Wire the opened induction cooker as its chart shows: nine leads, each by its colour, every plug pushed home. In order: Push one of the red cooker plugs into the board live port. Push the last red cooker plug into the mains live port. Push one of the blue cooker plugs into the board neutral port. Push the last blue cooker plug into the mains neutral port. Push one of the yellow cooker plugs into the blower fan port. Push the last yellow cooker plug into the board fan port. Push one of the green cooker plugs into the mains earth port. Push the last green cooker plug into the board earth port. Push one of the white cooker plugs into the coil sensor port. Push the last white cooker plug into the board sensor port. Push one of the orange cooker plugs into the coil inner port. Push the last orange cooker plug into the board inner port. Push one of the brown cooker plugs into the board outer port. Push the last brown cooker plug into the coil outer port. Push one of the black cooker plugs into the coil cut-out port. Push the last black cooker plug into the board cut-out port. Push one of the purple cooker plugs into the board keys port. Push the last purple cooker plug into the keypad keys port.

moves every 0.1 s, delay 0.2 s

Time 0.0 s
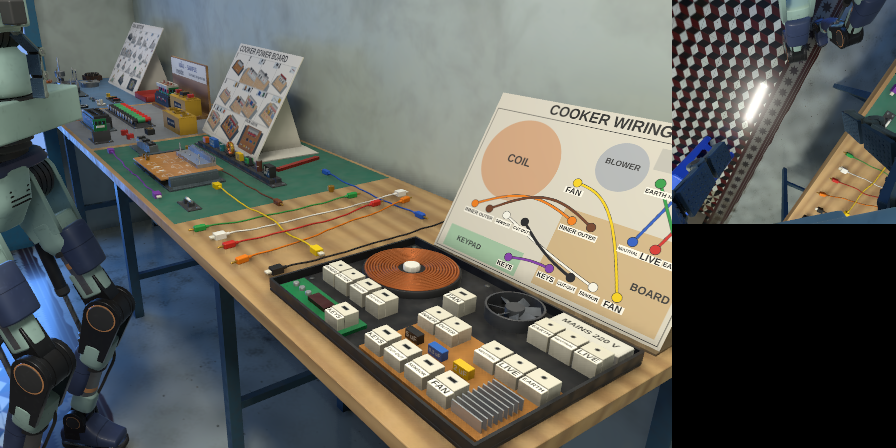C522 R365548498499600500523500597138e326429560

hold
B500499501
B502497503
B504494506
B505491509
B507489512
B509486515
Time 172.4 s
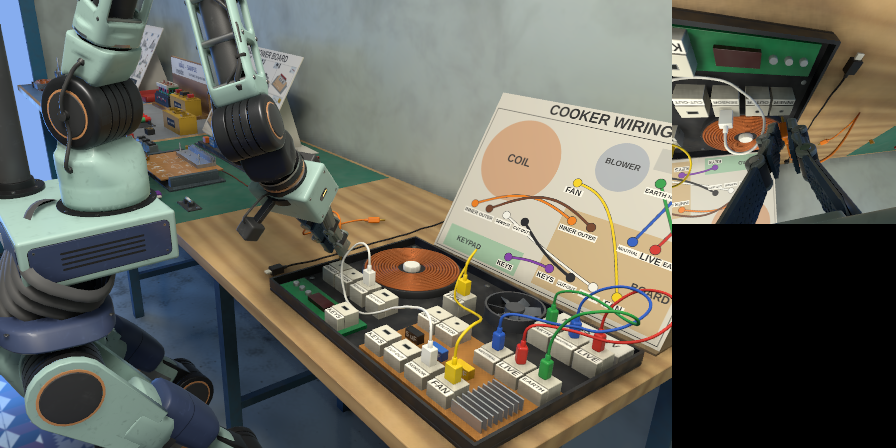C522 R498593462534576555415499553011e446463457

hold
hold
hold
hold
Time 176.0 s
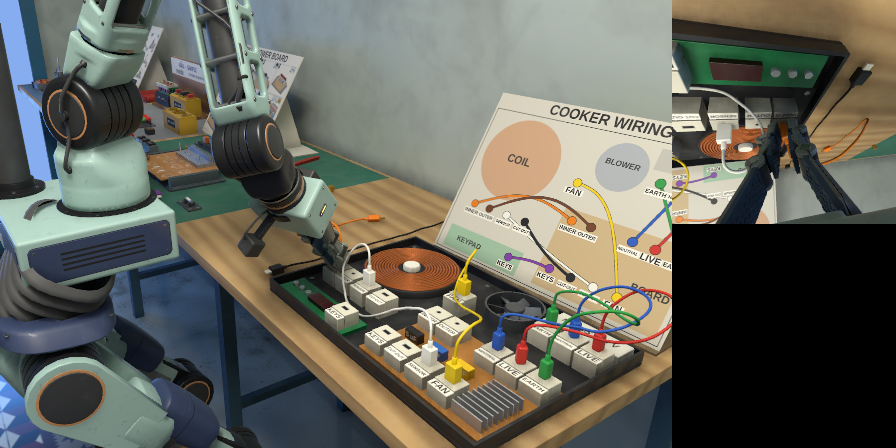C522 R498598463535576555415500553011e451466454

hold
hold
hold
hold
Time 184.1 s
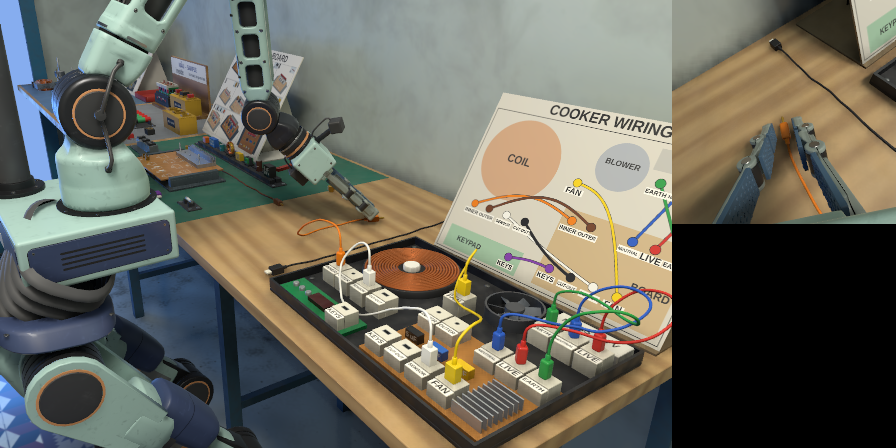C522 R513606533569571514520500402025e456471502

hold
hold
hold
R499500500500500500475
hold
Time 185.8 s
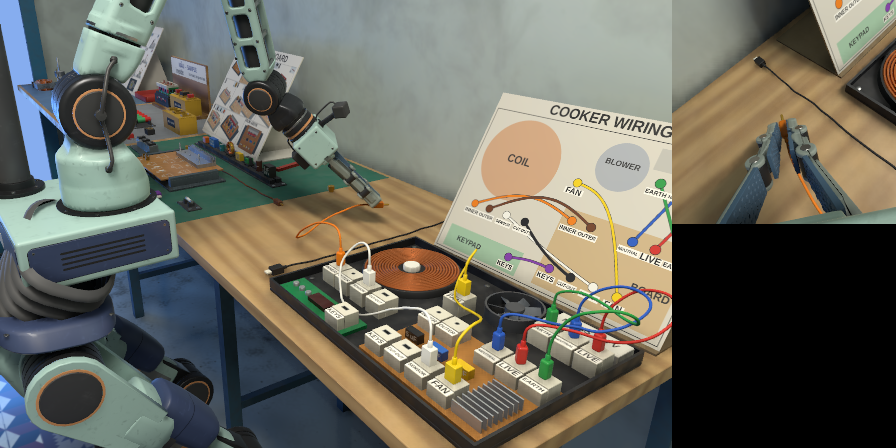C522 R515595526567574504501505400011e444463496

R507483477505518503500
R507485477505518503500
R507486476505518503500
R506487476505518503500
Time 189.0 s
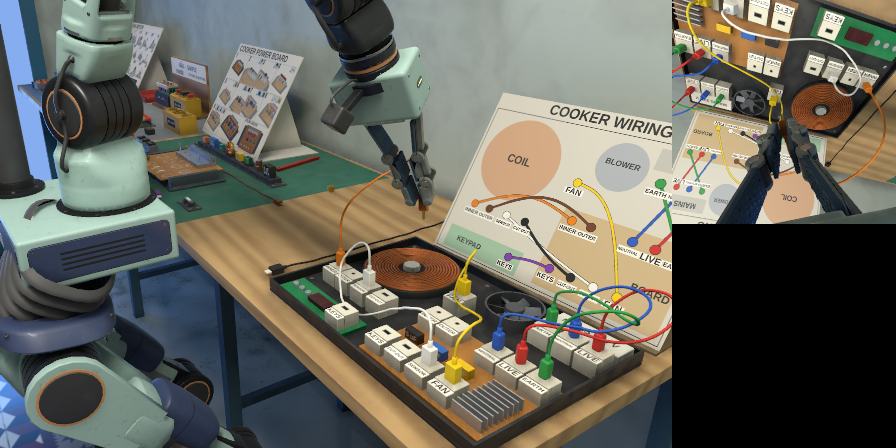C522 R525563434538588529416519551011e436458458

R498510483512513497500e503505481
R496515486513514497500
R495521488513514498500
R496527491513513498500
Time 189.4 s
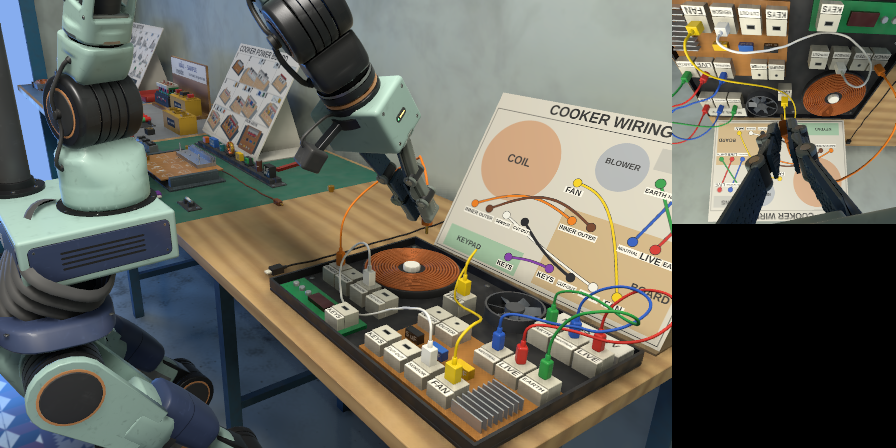C522 R524567426549579537430511570011e438461450

R497533492512512497500
R500539495508509497500
R504542501504505499500
R510535506
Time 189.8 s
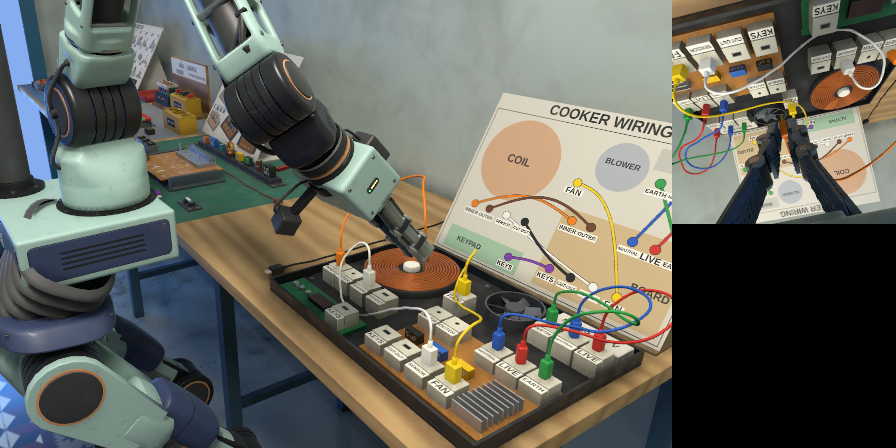C522 R523581423558571541443500582011e443467439

R515523509
R514512509
R509506507
R505501504
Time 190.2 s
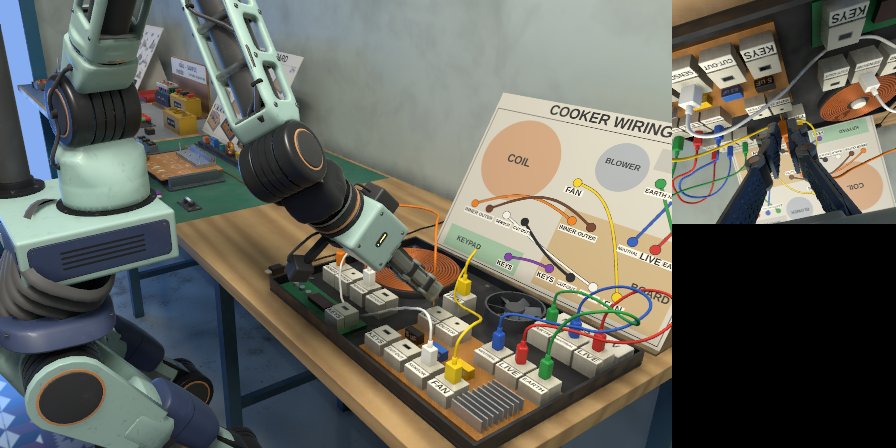C522 R528592426558570541444499583011e449472435

hold
R500500500
hold
hold
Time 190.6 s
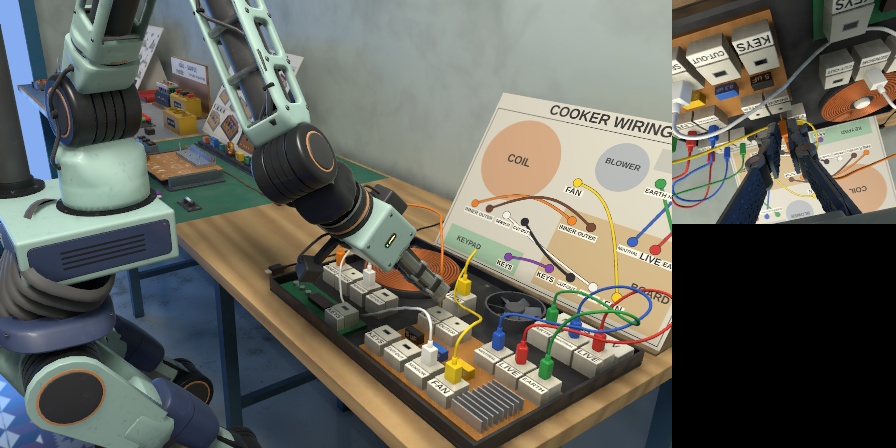C522 R529593427558571540444499583011e450473435

hold
hold
hold
R500503500
R501506501499501499500
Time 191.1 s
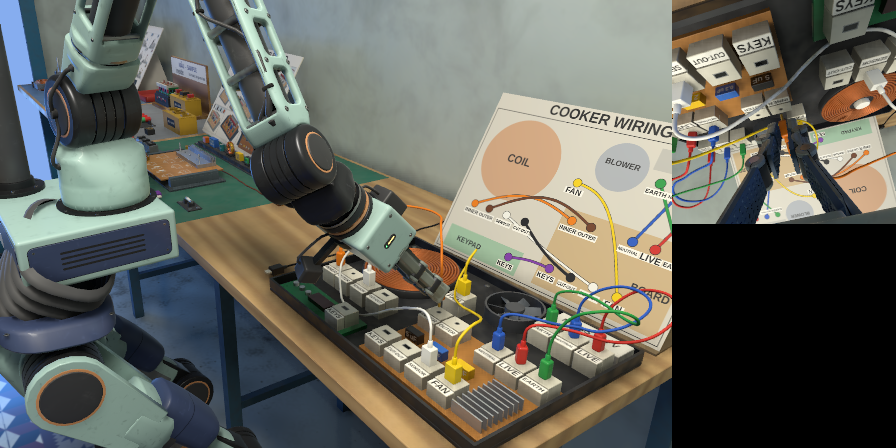C522 R529593427558571540444499583011e450473435

R501506500
R500505500
R500505500
R500505500
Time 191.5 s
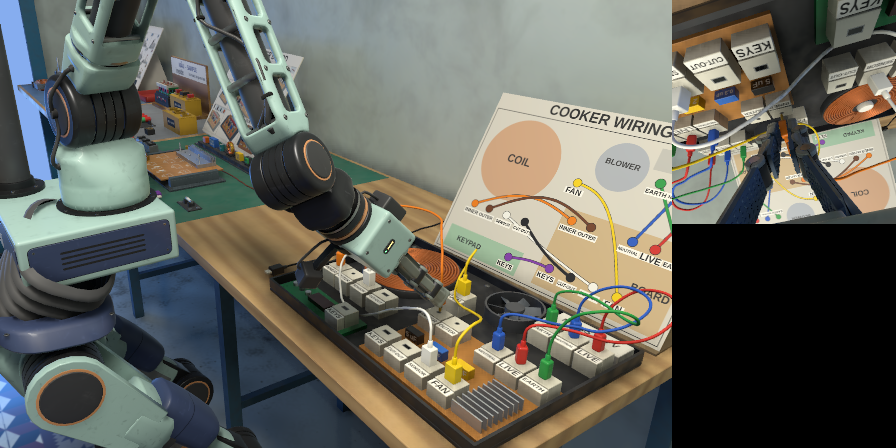C522 R529595427559570539445500583011e451474434

R500508499
R500511499
R501513499
R501514499
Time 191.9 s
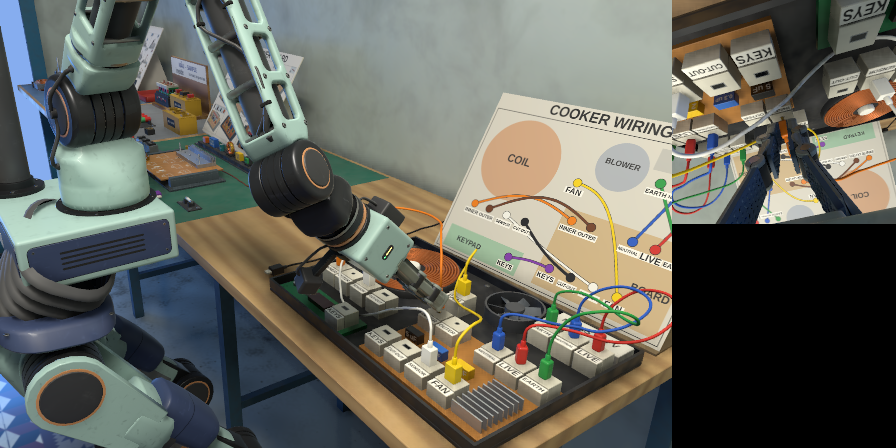C522 R529597427560569540445500583011e451475432

hold
hold
R500505500
R500500500
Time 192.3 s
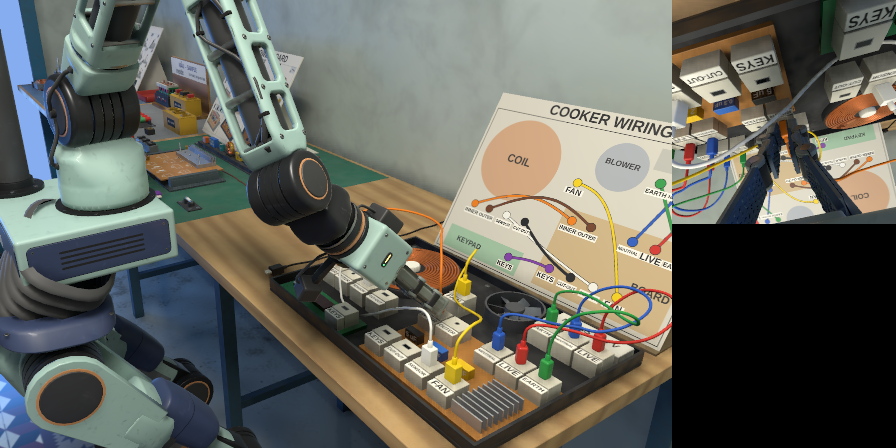C522 R529598427560569540444500583011e452476431

hold
R500500499
R500500499
hold
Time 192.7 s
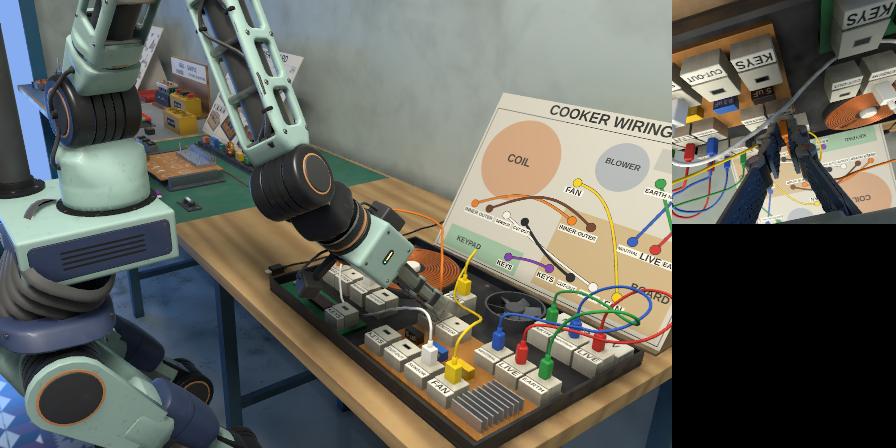C522 R529598427559570539445500583011e452475432

R500500499500500500514
hold
hold
hold
R499498500
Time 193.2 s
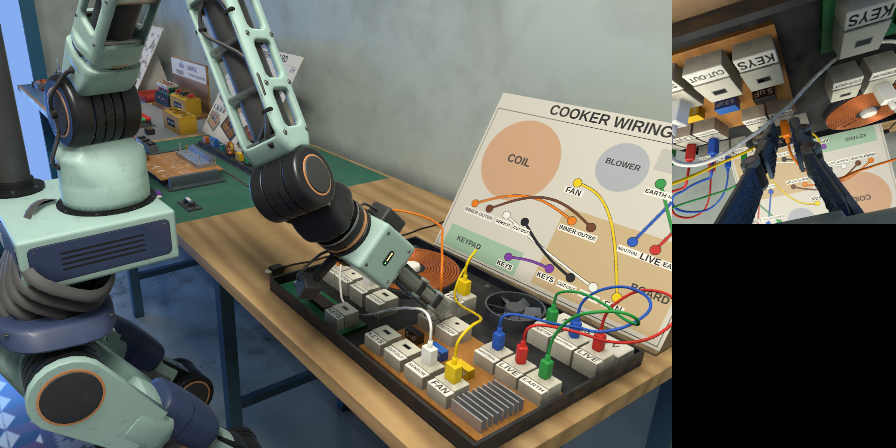C522 R529598427559570539445500583025e452475432

R494493497
R488485492500500501500
R482477488499501502500
R478470487498501502500
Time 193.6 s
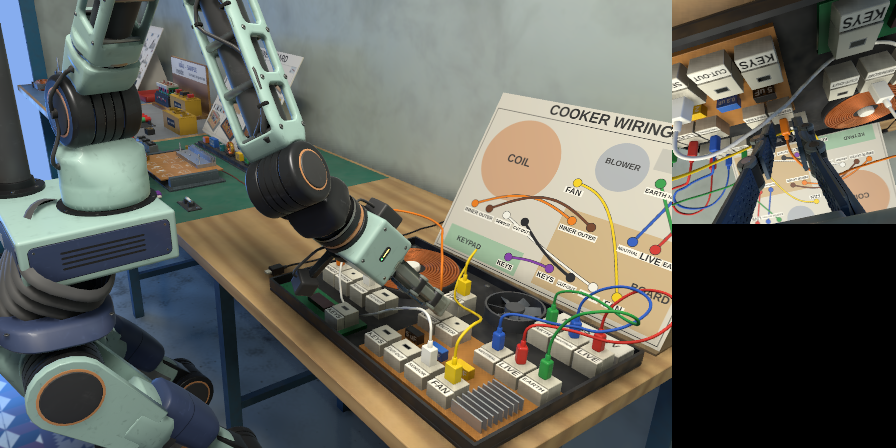C522 R527595425559570539445500583025e449473434

R477463487498499503500
R480457489498497505500
R486456499497494506500
R493459513496491507500
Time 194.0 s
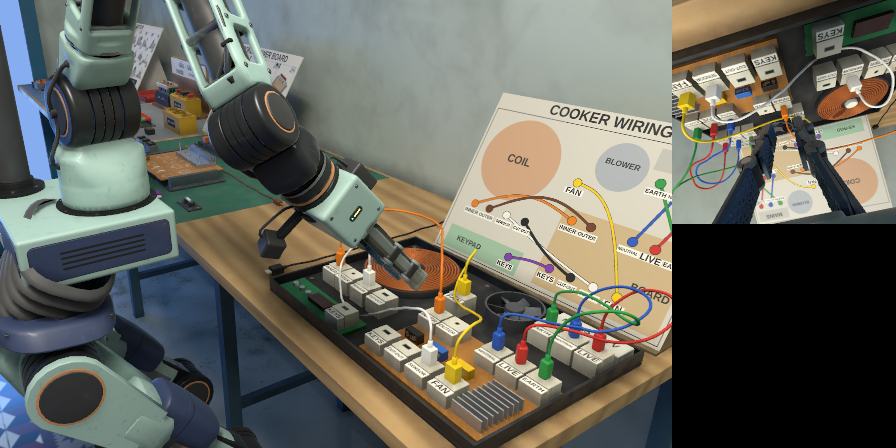C522 R518579420556574537444500583025e440464442

R503470530495488508500
R512481542494485508500
R516489550494483508500
R517493551494484507500
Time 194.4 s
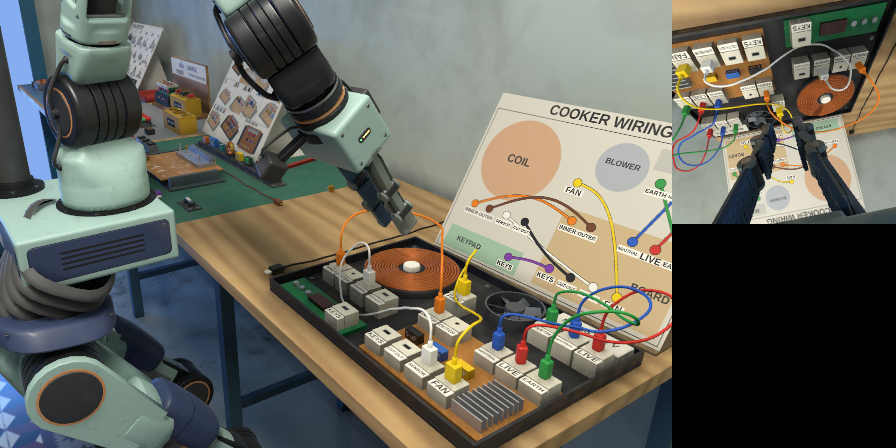C522 R518566431541583539431500573025e435459454

R517496552493484506500
R516499551493485506500
R513501552492485506500
R510503552491485505500
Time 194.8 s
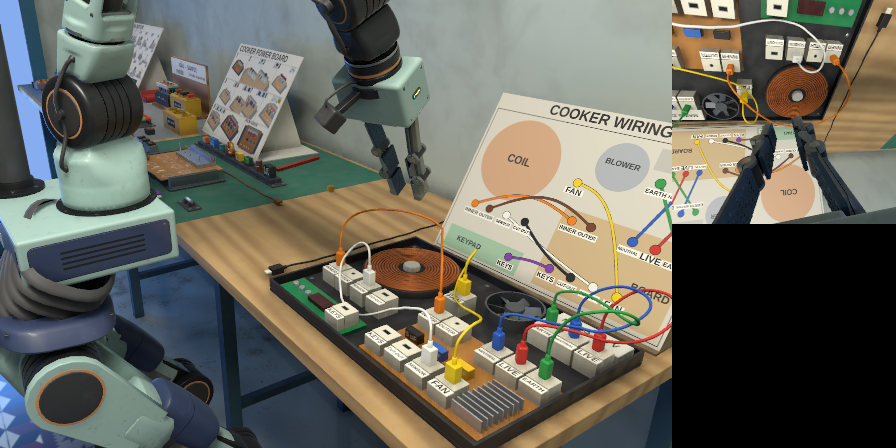C522 R525564452523590537416499555025e439459460

R507504552490485505500
R504506552490486504500
R500509551489487504500
R496511551488487503500
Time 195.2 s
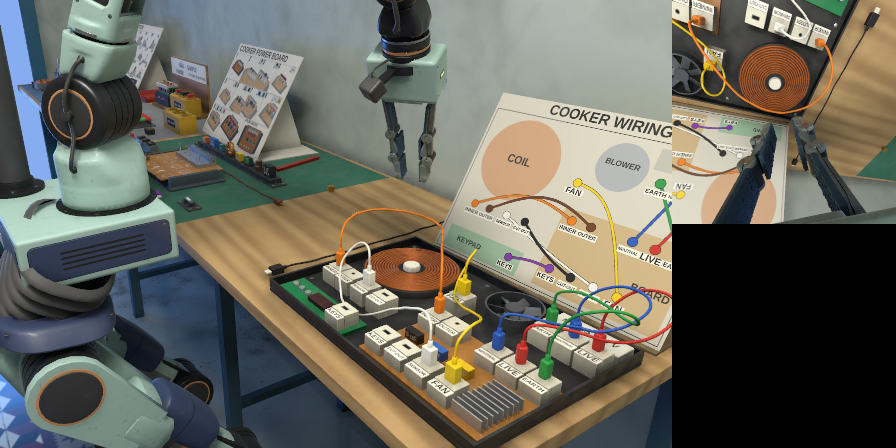C522 R528565475509596526406499535025e443460468

R494514550487487502500
R490515549487488501500
R487516547487489501500
R484518547486489501500
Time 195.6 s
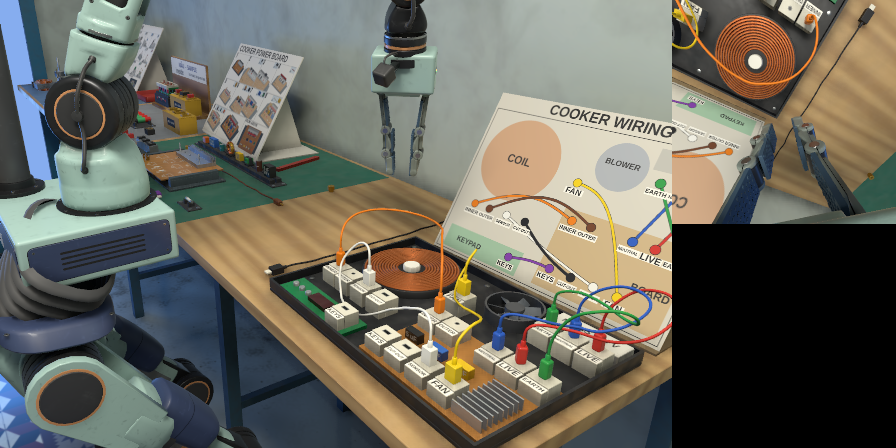C522 R525571497502600508401500516025e446461478

R481518546486489500500
R479516545486489499500
R476514544485490499500
R474513542485490499500
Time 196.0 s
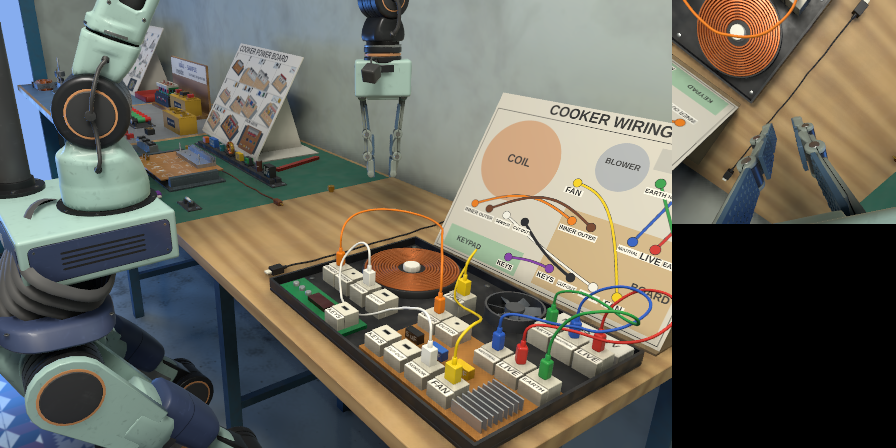C522 R517578516502599487400502499025e449463490

R471511540485489498500
R468509538486489498500
R465506536486489498500
R462504534486489497500
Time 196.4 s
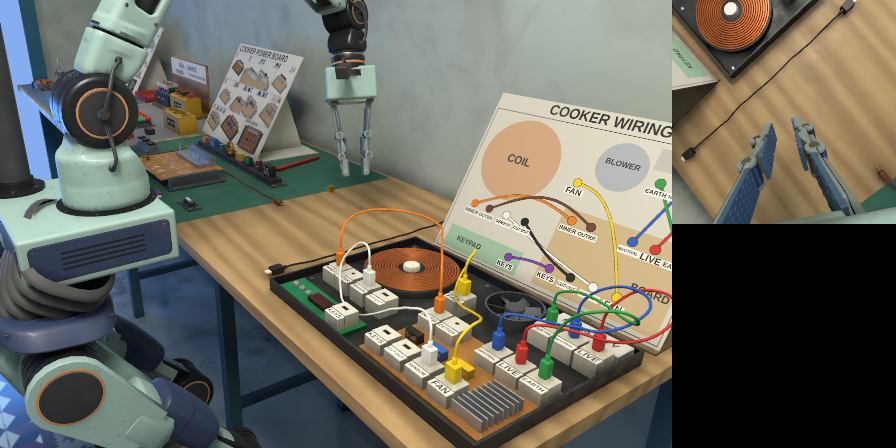C522 R504583534509594466402503482025e448468505

R459502533486490496500
R458501531485490496500
R457500529485489496500
R456501528486489496500
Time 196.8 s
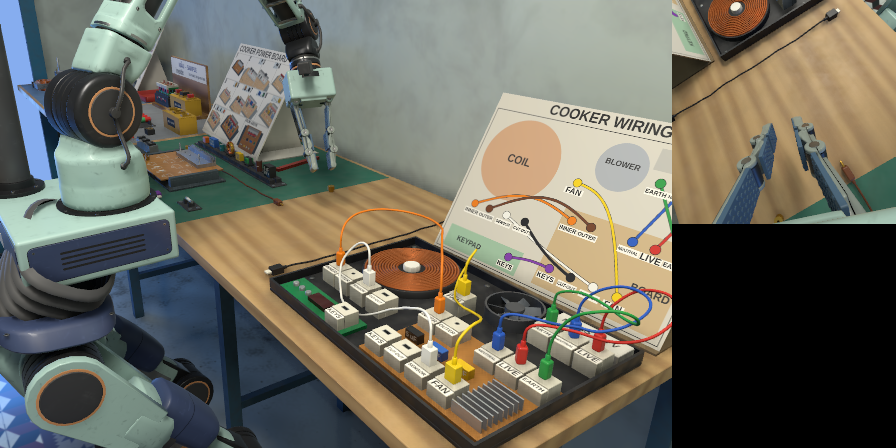C522 R487584548521583449406503466025e442473520

R457505526487490496500
R461511523487491496500
R470516517490492496500
R479520511494494497500
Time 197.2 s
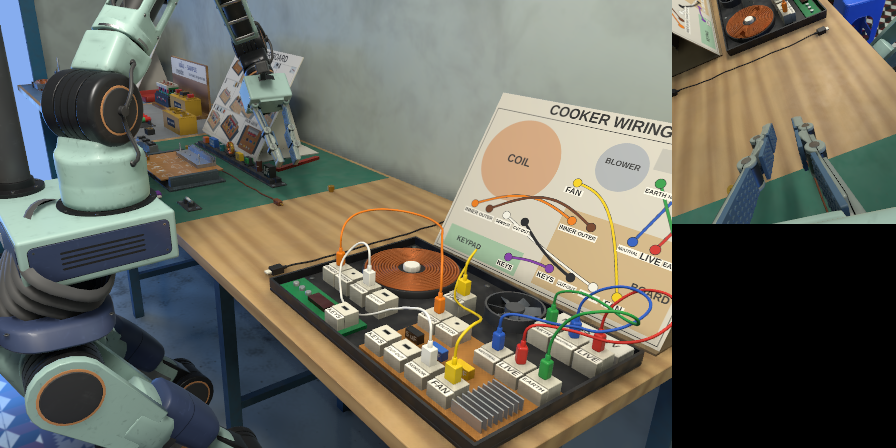C522 R469586559535570437412501452025e433482536

R490518505497497498500
R497514501
R500508500
hold
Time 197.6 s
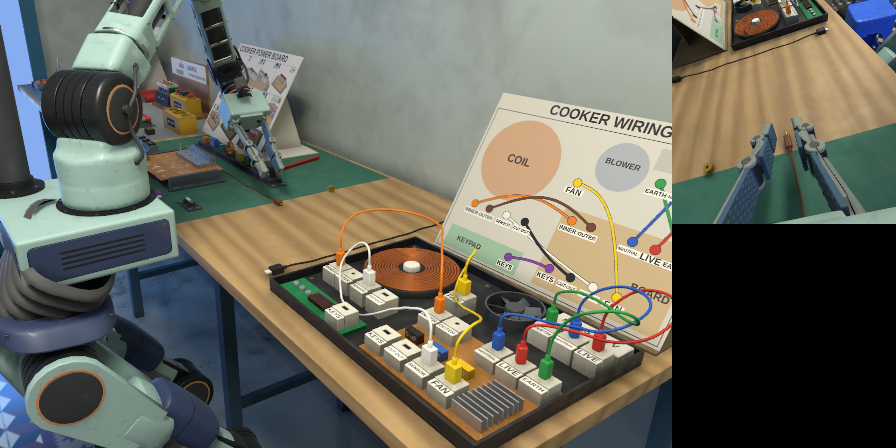C522 R463594562541564435415501447025e430489543

hold
hold
R501506498499499500500
R503513497499497500500
R504519497500497500500
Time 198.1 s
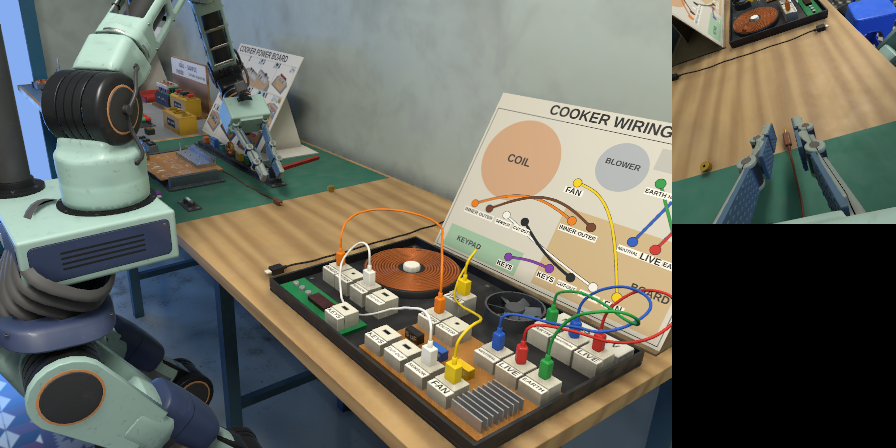C522 R463595562541564435415500447025e430489544

R504520498500498500500
R503518499500498500500
R502516500
R501511499
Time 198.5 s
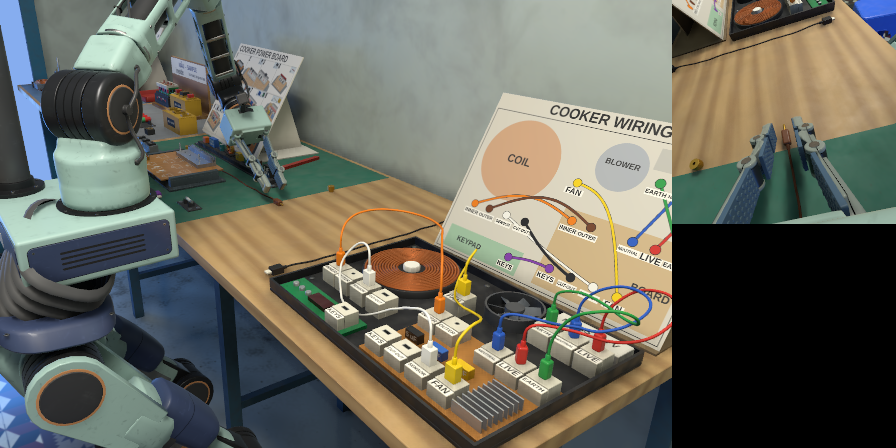C522 R465603561543564436417500444025e431493546

R501507500
R500503500
hold
hold
